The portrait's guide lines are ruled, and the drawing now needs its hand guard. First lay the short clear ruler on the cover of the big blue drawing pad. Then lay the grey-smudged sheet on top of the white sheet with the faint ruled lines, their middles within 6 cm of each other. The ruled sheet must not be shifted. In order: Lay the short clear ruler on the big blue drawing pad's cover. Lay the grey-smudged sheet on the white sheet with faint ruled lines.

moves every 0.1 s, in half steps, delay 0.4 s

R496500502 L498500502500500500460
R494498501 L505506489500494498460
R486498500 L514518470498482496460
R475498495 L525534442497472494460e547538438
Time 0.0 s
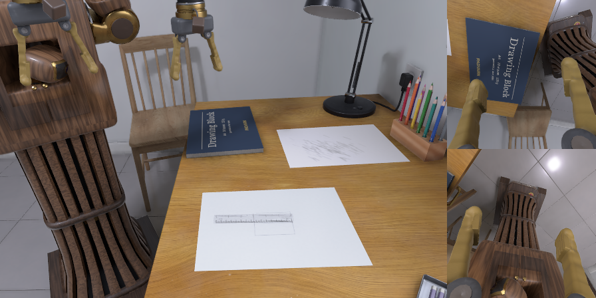C531 R420539390500600500412500452100e347479372 L480554433499600501413500452100e419454451

R467500492 L535546423495468495460e558546430
R463498491 L539552410495466493460e568554429
R462498489 L541556406495466493500e567562425
R460498489 L542556402495466493500e562570420
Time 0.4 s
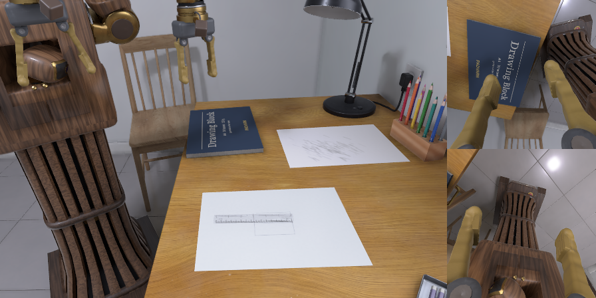C531 R419539390500600500413500451100e346479372 L481556430500600500416500446051e420455449

R460498489 L542556402495466493500e561576422
R461500491 L542558402493468493500
R461500491 L542558404493468493500
R461498491 L542556404493466493500
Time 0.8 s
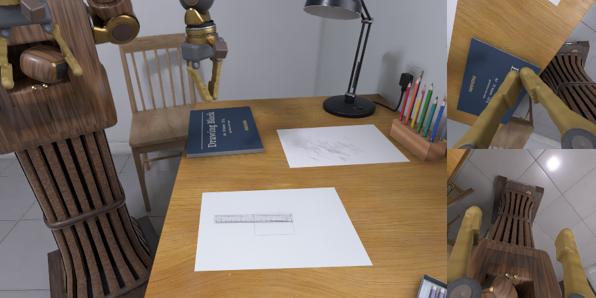C531 R413539388500600500413500452100e340478369 L488566414504600499428502430000e428461441

R460498489 L542556404495466493500
R460498489 L540556404495466493500
R461498491 L541558406495468491500
R461498491 L539560408495468491500
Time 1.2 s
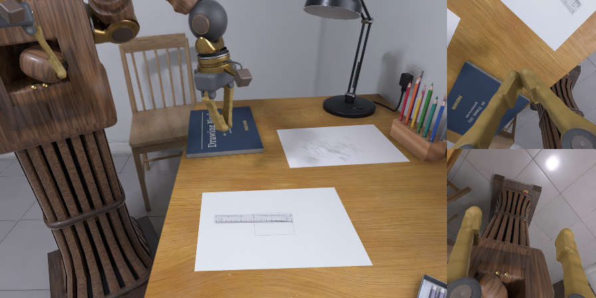C531 R406540386500600500413500452100e333478367 L496576397508600498444503418000e436471430

R461498491 L539564410495466493500
R461498491 L535570423493466493500
R461498491 L527574440493466493500
R465498492 L516568464495468493500
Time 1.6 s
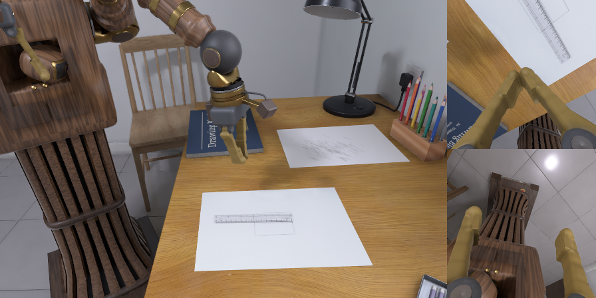C531 R399539383500600500413500452100e327478365 L504586379513599498462503408000e440487419

R469498494 L506554483495468493500
R479498497 L502536498495474493500
hold
hold
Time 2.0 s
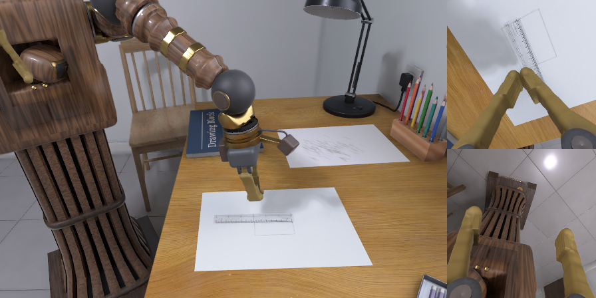C531 R393539381500600500412500452100e319479364 L510599366517599499482502402000e446507413

hold
hold
hold
hold
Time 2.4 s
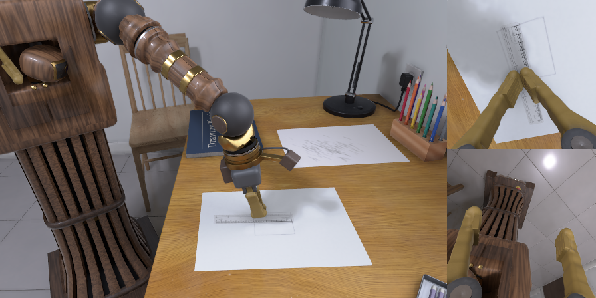C531 R389539380500600500413500452100e315480363 L511605364521598499495500400000e446516412

hold
R499498506 L495494507
hold
hold
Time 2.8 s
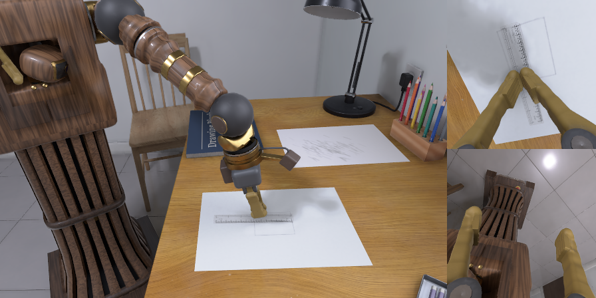C531 R389539380500600500413500452100e315480363 L511605364521598499495500400000e446516412

hold
R499498504
L497498506
L497500506
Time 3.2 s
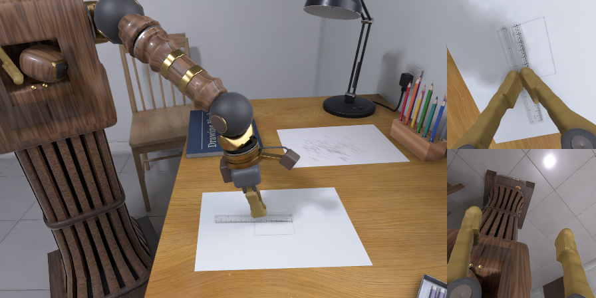C531 R389539380500600500412500452100e316480363 L511605364521598499495500400000e446515412

L497504506
L495506505
L495506505
L495506505
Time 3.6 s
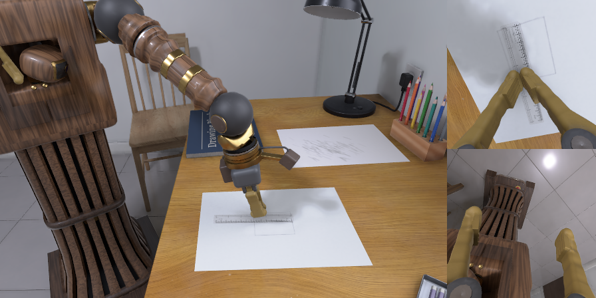C531 R389539380500600500413500452100e316480363 L511605364521598499495500400000e446515412

L497506506
L497506506
L497506506
R496500502 L495496507
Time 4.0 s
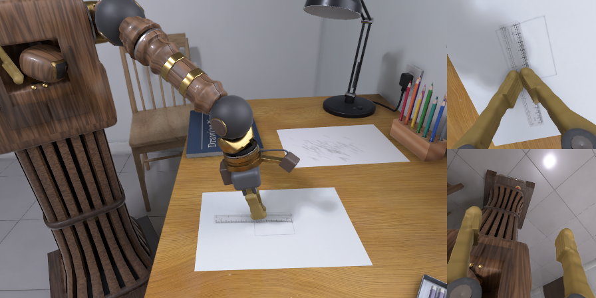C531 R389539380500600500413500452100e315480363 L511606364521598499495500400000e446516412

hold
hold
hold
hold
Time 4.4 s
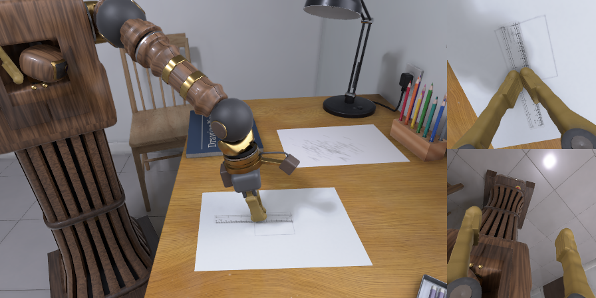C531 R389539380500600500413500452100e315480363 L511607364521598499495500400000e447517412

hold
hold
Le533534508
L497498506e542528513
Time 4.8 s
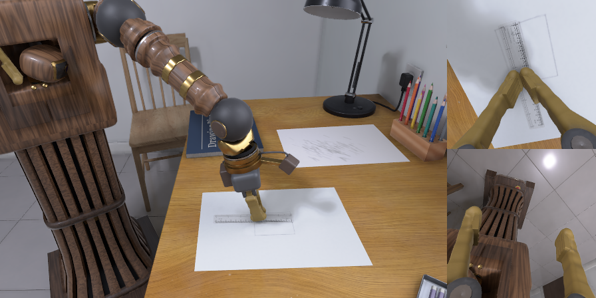C531 R389540380500600500413500452100e315480363 L511607364521598499495500400000e447517412

Le553522518
Le555520521
Le557524521
Le553530520
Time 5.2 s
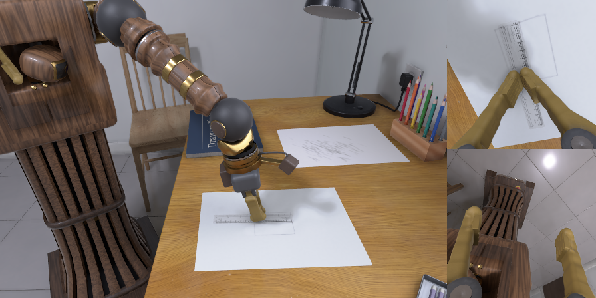C531 R389540380500600500413500452100e315480363 L511607364521598499495500400000e447517412

Le551534520
Le551538520
Le551542520
Le547546518
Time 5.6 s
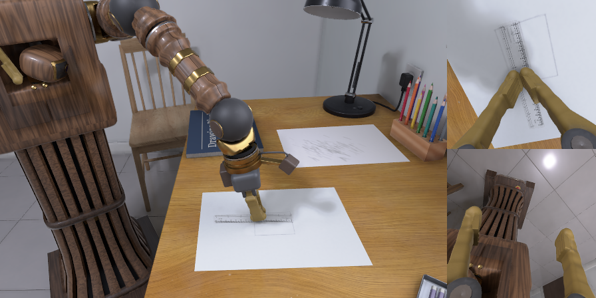C531 R389540380500600500413500452100e315480363 L511607364521598499495500400000e453513415

Le543548519
L491498507
L485498506
L472500505
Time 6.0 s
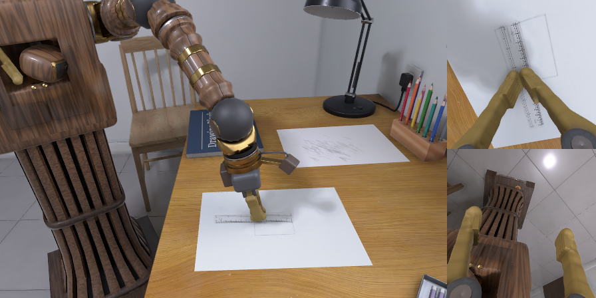C531 R389540380500600500412500452100e315480363 L511607364520598499495500400000e460510419

L464500505
L452500506
L444500507
L434500506
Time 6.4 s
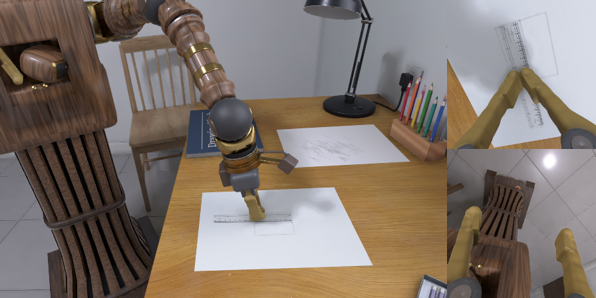C531 R389540380500600500412500452100e315480363 L510607364520598499495500400000e465510423

L426500507e473508481
L422500506e469508480
L420500506e467508480
L422500506e465510478
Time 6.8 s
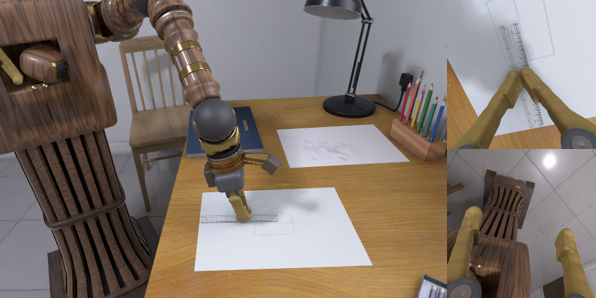C531 R389540380500600500412500452100e315480363 L502607364521598499495500400000e462506421

L422500506e465512478
L422500506e469512482
L422500506e469514482
L432500507e476518483
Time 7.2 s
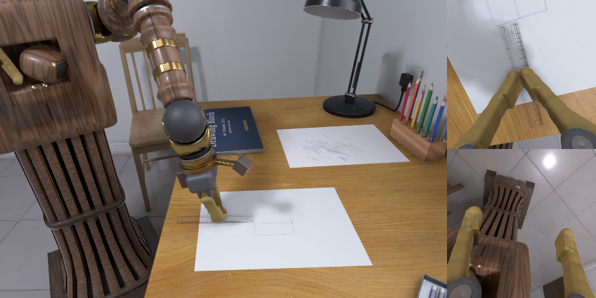C531 R389540380500600500412500452100e315480363 L489607365521598499495500400000e455500419

L448498507e484520486
L468490504e497520490
L480480503
L468478502501500508500
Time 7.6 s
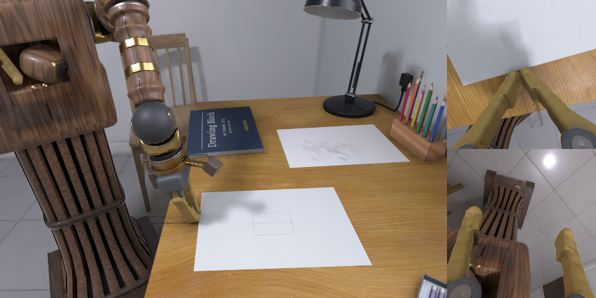C531 R389540380500600500413500452100e315480363 L476607365521598499495500400000e447496417

L444486503500500518500
L424492504501500526500
L420496504502500528500
L440496504501500520500
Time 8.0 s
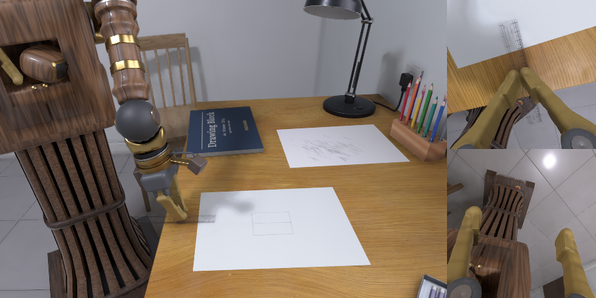C531 R389540380500600500413500452100e315480363 L471606366521598499495500400000e443494417

hold
hold
hold
hold
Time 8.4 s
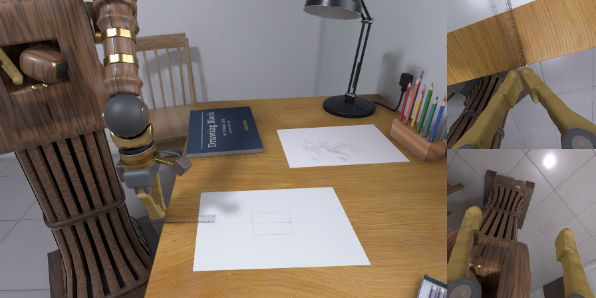C531 R389540380500600500412500452100e315480363 L459605366507600500495500400000e445492419

L498502502500500500540
L499506504500500500540
L499512504500500500540
L497516504500500500526
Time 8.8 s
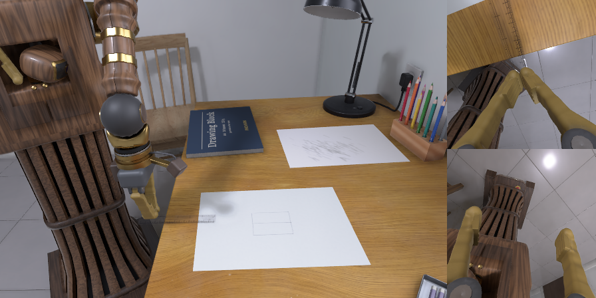C531 R389540380500600500412500452100e315480363 L457605366504600500495500400000e446491419

L497522504
L497524506500502500500
L499518506
hold
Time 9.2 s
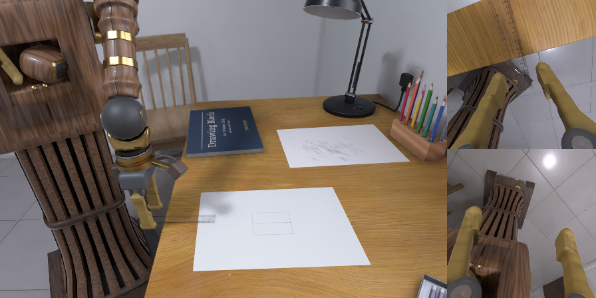C531 R389540380500600500412500452100e315480363 L457606366504600500496500400046e446492419

hold
hold
L498498502498500500472
hold
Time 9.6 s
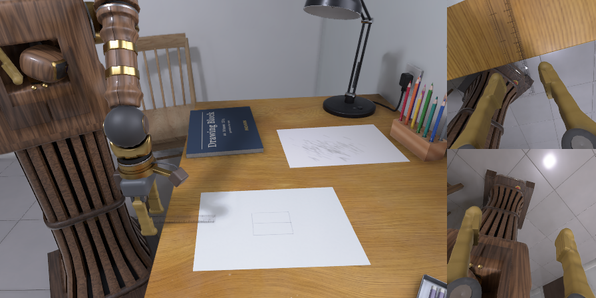C531 R389540380500600500413500452100e315480363 L456610366503600500495501400046e446495417

hold
hold
hold
hold
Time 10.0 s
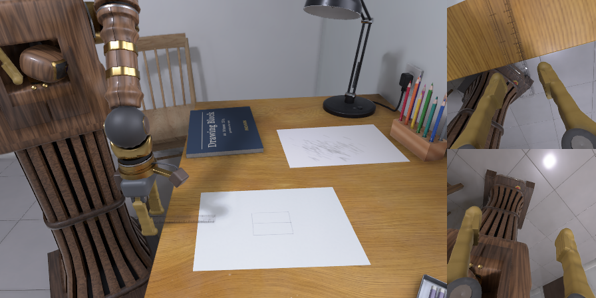C531 R389540380500600500412500452100e315480363 L457610366503600500495500400038e446495417

L499492504500500500496
L499474504500506500500
L499454508502514502500
L506432531502518504500
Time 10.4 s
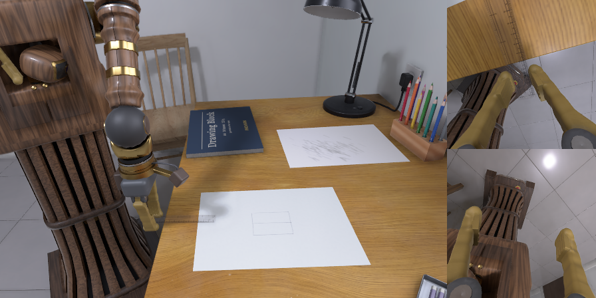C531 R389540380500600500412500452100e315480363 L457610366503600500495500400021e446495418

R501498504 L514422561502520504500e542456543
L524434592502520504500e551450556
L528456613502520504500
L534480625502520504500
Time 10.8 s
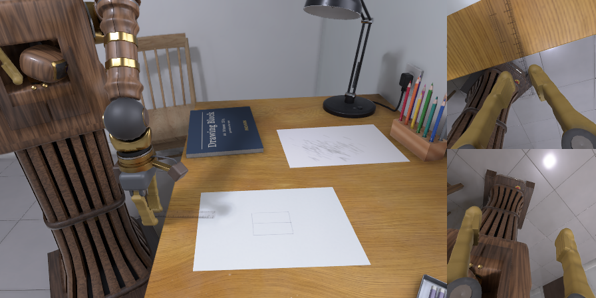C531 R389540380500600500413500452100e315480363 L457605367503600500490500401021e447493419

L534492629502520504500
L535496631502520504500
L535498631502520504500
L535500631502520504500
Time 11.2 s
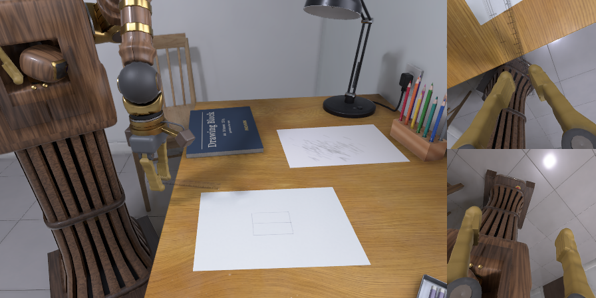C531 R389540380500600500413500452100e315480363 L461595382501600500478500402021e453480430

L534500629502520502500
L534500629502520502500e552500564
L535498631502520502500
L535500631504520503500
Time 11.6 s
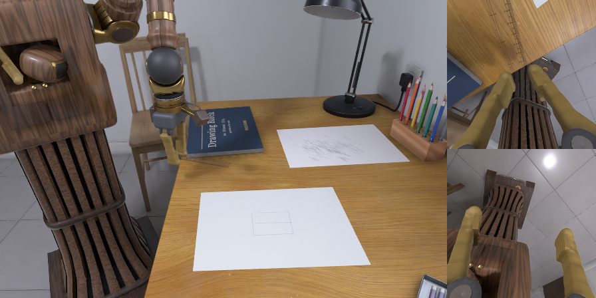C531 R389540380500600500413500452100e315480363 L468594404498600501466500406021e461473442

L537500630504520503500
L536502628504520501500
L536504626502520502500
L533510617502520502500
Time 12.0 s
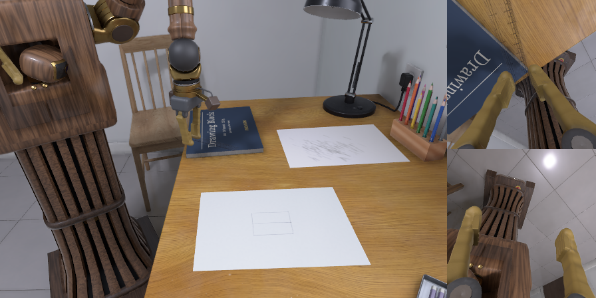C531 R389540380500600500413500452100e315480363 L474594427496600502455500411021e468469456

L529516603504520501500
L522526578504520501500
L517534554504520501500
L510534533504520501500e537542491
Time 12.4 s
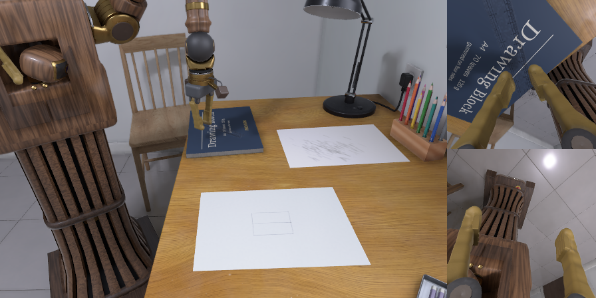C531 R389540380500600500413500452100e315480363 L480595448494600503445500417021e473468471

L504528518502518502500e533540488
L501518508500512502500
L498508502500506500500
L498502502
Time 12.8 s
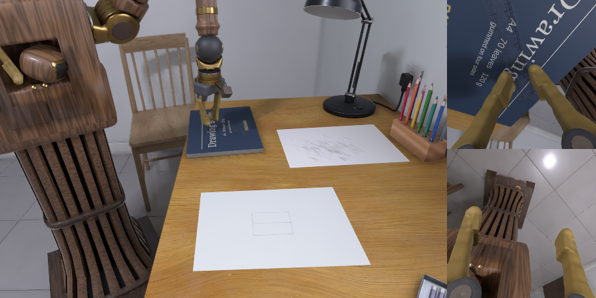C531 R389540380500600500412500452100e315480363 L484600461493600506435500424021e478471479

hold
hold
hold
hold
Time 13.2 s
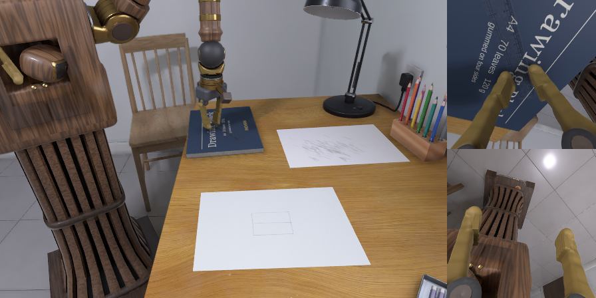C531 R389539380500600500412500452100e315480363 L484603462492599507430500429021e481474478

L499500504
L499502504
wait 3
L497500504500502500519
hold
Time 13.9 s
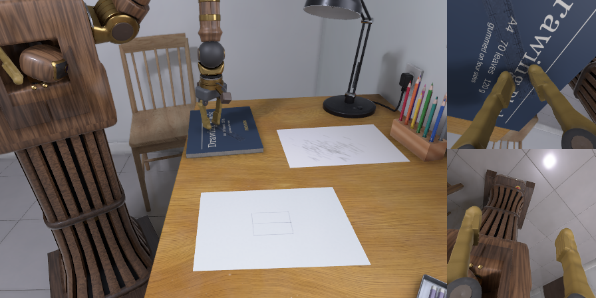C531 R389540380500600500413500452100e315480363 L484603462493599507430500429021e481474478

hold
hold
hold
hold
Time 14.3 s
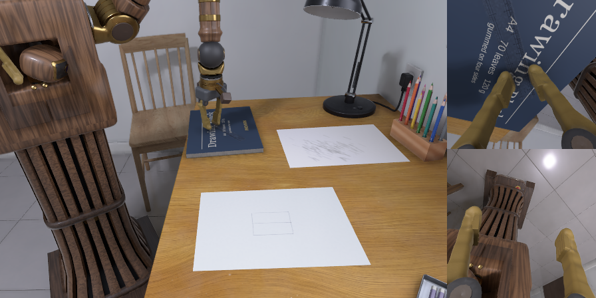C531 R389540380500600500413500452100e315480363 L484603462493600507430500429021e481474477

L500492502500500498500
L504476499498500496500
L520464485495500493500
L546462464493500491500
L569472443491500491500
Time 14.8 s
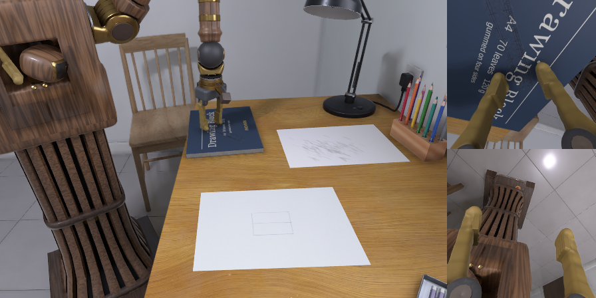C531 R389540380500600500413500452100e315480363 L484603462493599507429500429040e481474478

L584482431491500493500e537540520
L589492426491500493500e545552502
L593496424491500491500e545558486
L593500424491500491500e543562470
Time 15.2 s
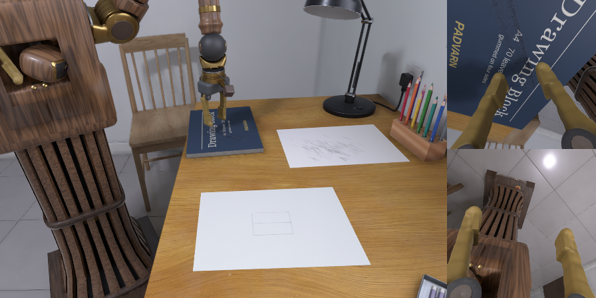C531 R389539380500600500412500452100e315480363 L489597458497600504430500429040e478471482

L593500422491500491500e542564462
L593500424491500491500e541568457
L593500424491500489500e538568451
L593500424491500489500
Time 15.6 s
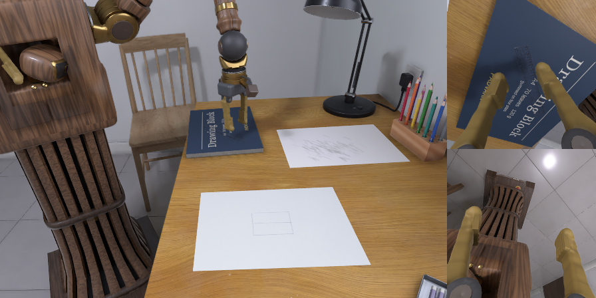C531 R389540380500600500412500452100e315480363 L505596444501600499429500429040e483476486

L593502424491500489500
L591506424491500491500
L589514426491500491500
L575524438491500491500
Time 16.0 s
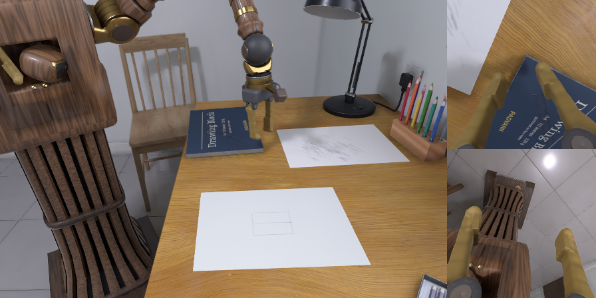C531 R389539380500600500413500452100e315480363 L522597430506600494429500429040e489485482

L547534460491500489500
L522532481
L505520495495500493500
hold
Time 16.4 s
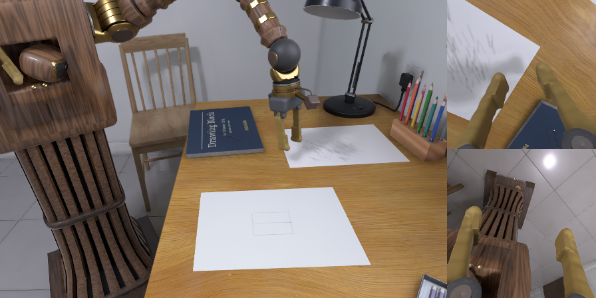C531 R389540380500600500412500452100e315480363 L538598416510599489430500429040e493495475

hold
hold
hold
hold
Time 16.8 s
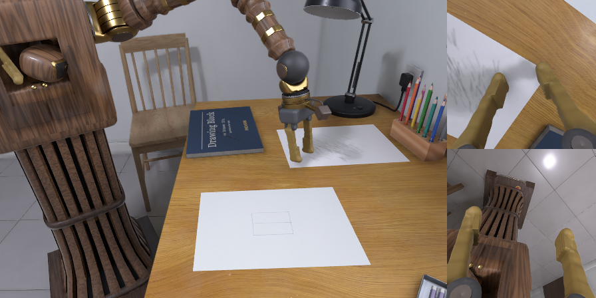C531 R389540380500600500412500452100e315480363 L543603412514598486430500429040e495502470

hold
L496494502
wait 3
L497508504
L497520504
L497524504
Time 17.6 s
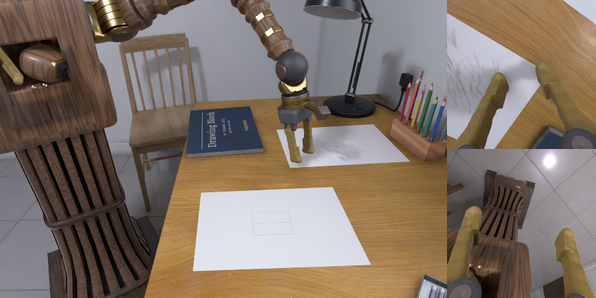C531 R389540380500600500412500452100e315480363 L543603412515598485430500429040e495502469

L499518504
hold
hold
hold
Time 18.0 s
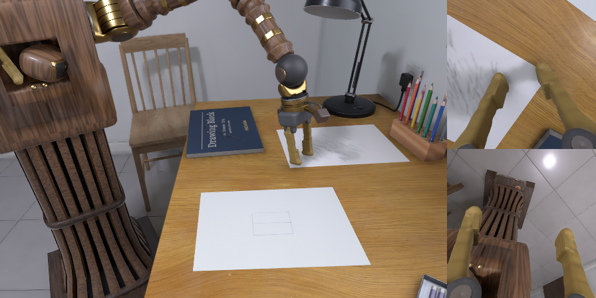C531 R389540380500600500413500452100e315480363 L543606412515598485430500429040e495503469

L497504506500500500490
L497506504500500500490
L497506504500500500490
L497506506500500500490
L497506506500500500490
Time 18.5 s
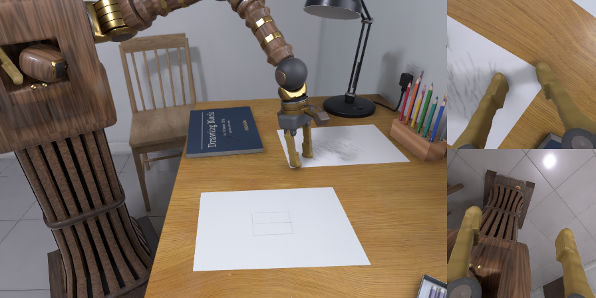C531 R389539380500600500412500452100e315480363 L543607412515598485430500429040e495504468

L497504506500500500490
L497504506500500500490
L497502504500500500497
hold
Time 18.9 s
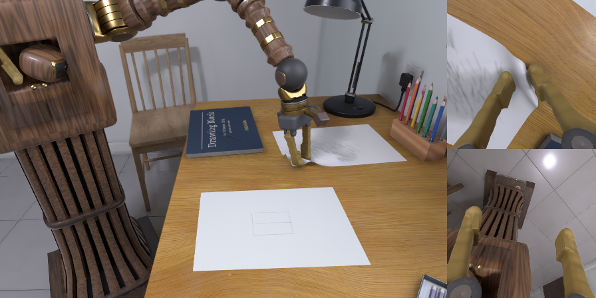C531 R389540380500600500412500452100e315480363 L543607412515598485430500429020e495504468

hold
hold
L494488501500500500495
L492472497
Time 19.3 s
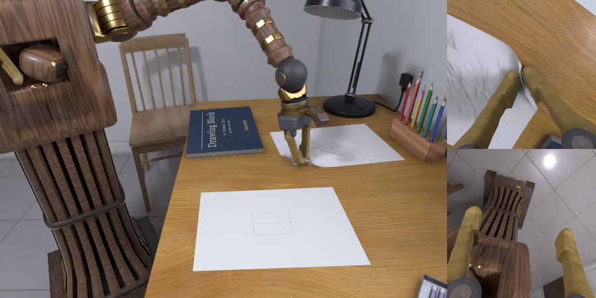C531 R389540380500600500412500452100e315480363 L543607412515598485429500429005e495504468

L487446490
L482424482e488480481
L470412468e482472472
L458410451e477470461
L443420435e470474441
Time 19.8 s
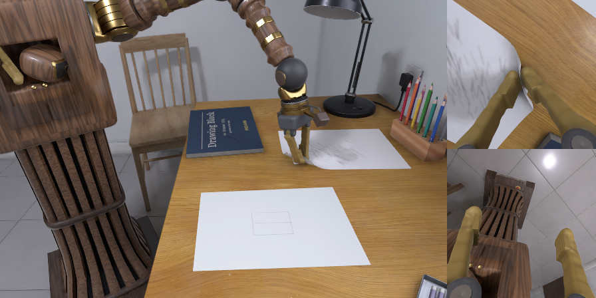C531 R389540380500600500413500452100e315480363 L542606411514598485429499429002e495503468

L434438422e468486423
L426460413e465500412
L422476409e464510404
L420488405500502500500e463524400
